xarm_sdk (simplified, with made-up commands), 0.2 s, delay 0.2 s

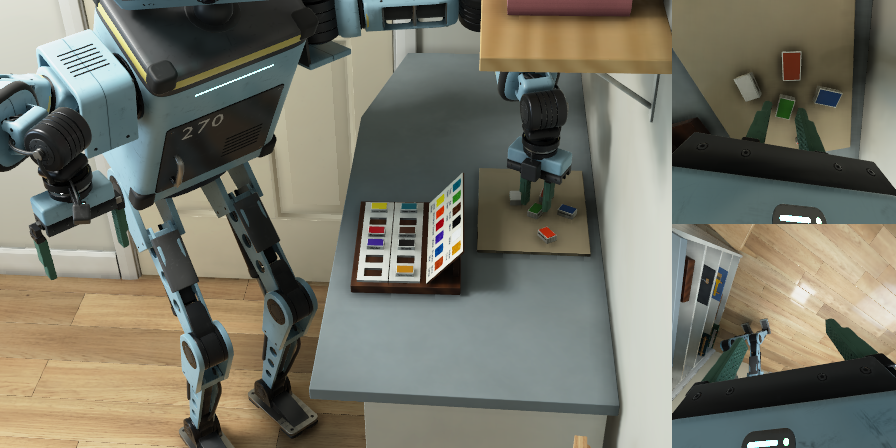R 420 -426 278, 0 0 -100, 0 -100 0, 110. L 540 422 39, -1 1 -100, 95 32 -1, 34. Base. Camera 1687 -821 1286, -66 44 -61, 59 81 -5
right.set_servo_cartesian([419.7, -426.2, 277.5, -180.0, 0.0, 0.0])
right.set_gripper_position(850)
left.set_servo_cartesian([539.8, 421.9, 38.6, -179.7, -0.5, 108.9])
left.set_gripper_position(262)
base.move(0.0, 0.0, 0.0)

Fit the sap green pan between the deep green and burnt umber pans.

right.set_servo_cartesian([419.8, -426.1, 277.5, -180.0, 0.0, 0.0])
left.set_servo_cartesian([539.9, 421.6, 27.3, -179.7, -0.5, 108.8])
base.move(-0.1, 0.1, 0.0)
